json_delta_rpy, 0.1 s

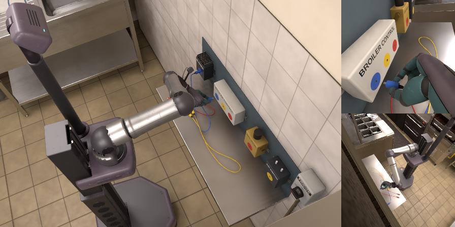R 588 229 122, 68 9 -72, 14 -99 0, 4, tips 16 33 124, 17 59 125, 6 45 63, -10 43 56, -22 42 51. Base. Camera 240 -713 1541, 8 54 -84, 96 -27 -9

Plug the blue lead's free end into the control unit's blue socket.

{"arm": {"position": {"x": 4.2, "y": 0.3, "z": -1.0}, "grip": 0.00}}
